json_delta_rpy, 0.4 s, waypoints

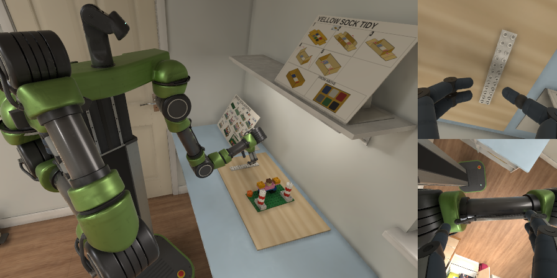R 248 -231 1394, 0 0 -100, 100 0 0, 126, tips 0 -75 146, 12 74 147, -12 74 147. L 207 675 852, 1 5 -100, -93 36 1, 44, tips 0 31 129, 12 -30 130, -12 -30 131. Base. Camera 726 -324 1699, -54 65 -54, 76 65 2

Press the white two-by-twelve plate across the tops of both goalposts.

{"right": {"position": {"x": -0.3, "y": -0.8, "z": -0.1}}, "left": {"position": {"x": -16.5, "y": 6.9, "z": -41.1}, "rotation": {"roll": -2.9, "pitch": 0.9, "yaw": -11.1}, "thumb": {"thumb_x": 0.0, "thumb_y": 0.7, "thumb_z": -0.2}, "index": {"index_x": 0.0, "index_y": -0.1, "index_z": -0.1}, "middle": {"middle_x": 0.0, "middle_y": -0.4, "middle_z": -0.1}}, "base": {"forward": -0.1, "left": 0.0, "turn_left": 0.0}}
